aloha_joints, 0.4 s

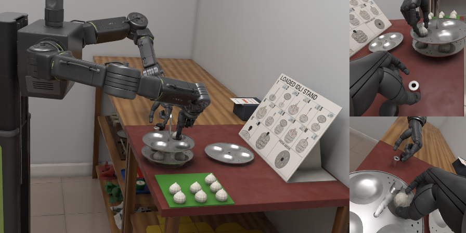R joints 93 36 -108 79 135 -62 -60, 517 -107 88, -21 0 -98, 0 100 0, 21, tips 13 16 104, 12 61 105, 6 37 56, -9 35 50, -18 34 45. L joints 103 45 -128 120 54 -18 79, 441 49 63, -23 -41 -88, -87 49 0, 27, tips 12 -12 104, 13 -66 105, 6 -36 62, -8 -34 56, -18 -32 50. Torso joints 716. Base. Camera 463 -1672 703, 2 94 -33, 100 1 9
[1.799, 0.786, -2.239, 2.095, 0.943, -0.316, 1.370, 0.33, 0.012, -0.012, 0.104, 0.013, -0.066, 0.105, 0.006, -0.036, 0.062, -0.008, -0.034, 0.056, -0.018, -0.032, 0.050, 1.631, 0.635, -1.884, 1.385, 2.362, -1.083, -1.040, 0.26, 0.013, 0.016, 0.104, 0.012, 0.061, 0.105, 0.006, 0.037, 0.056, -0.009, 0.035, 0.050, -0.018, 0.034, 0.045, 0.716, 0.000, 0.000, 0.000]

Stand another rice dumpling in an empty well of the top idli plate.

[1.798, 0.785, -2.238, 2.095, 0.942, -0.317, 1.371, 0.33, 0.013, -0.012, 0.104, 0.013, -0.066, 0.106, 0.006, -0.036, 0.062, -0.008, -0.033, 0.055, -0.018, -0.032, 0.050, 1.698, 0.688, -1.885, 1.388, 2.348, -1.078, -0.948, 0.46, 0.013, 0.005, 0.104, 0.012, 0.073, 0.105, 0.006, 0.037, 0.061, -0.009, 0.035, 0.053, -0.018, 0.034, 0.047, 0.716, 0.000, 0.000, 0.000]
